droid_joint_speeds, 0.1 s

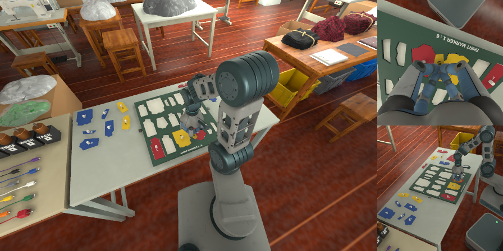R joints -2 -24 2 140 -1 38 -57, 451 117 69, 0 1 -100, 11 99 1, 5, tips 0 -13 157, 13 0 157, 0 11 157, -11 0 157. Torso joints 580. Base. Head -4 54. Camera 13 159 722, 59 -4 -81, -6 -100 0

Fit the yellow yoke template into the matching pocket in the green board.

[0.33, 0.32, 0.19, -0.23, 0.03, 0.06, 0.18, 1.00, 0.000, 0.000, 0.000, 0.000, 0.000, 0.000, 0.000, 0.000, 0.000, 0.000, 0.000, 0.000, 0.000, 0.000, 0.000, 0.00, 0.00, 0.00]
